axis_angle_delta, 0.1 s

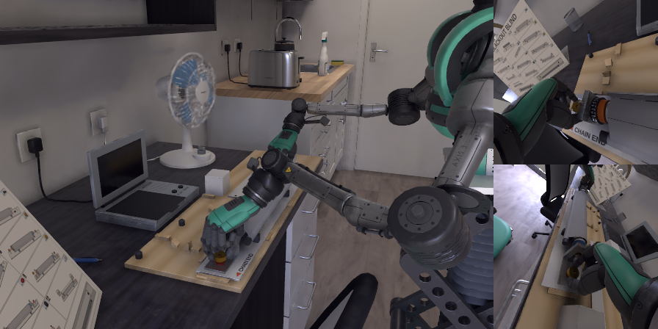R 510 -224 44, 2 9 -100, 19 98 9, 11, tips 15 29 124, 15 65 125, 7 44 70, -10 40 62, -21 40 56. L 500 299 45, 6 7 -100, -77 -63 -9, 9, tips 15 -32 124, 15 -69 125, 7 -44 73, -10 -40 65, -21 -39 59. Base. Camera 182 1004 511, 33 -89 -33, -94 -35 0

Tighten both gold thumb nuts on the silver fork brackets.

right position: -0.2 -0.1 0.1; rotation: -0.04 0.03 -1.00 14.5; gripper: 0.0; thumb: 0.1 1.4 -0.4; index: 0.2 -1.7 -0.5; middle: 0.0 0.0 -0.3; ring: 0.0 0.0 -0.3; little: 0.1 0.0 -0.2
left position: 0.1 0.1 0.0; rotation: -0.03 0.00 -1.00 15.0; gripper: 0.0; thumb: 0.1 -0.9 -0.3; index: 0.1 1.0 -0.2; middle: 0.0 0.0 -0.3; ring: 0.0 0.0 -0.3; little: 0.1 0.0 -0.3
base: 0.0 0.0 0.0
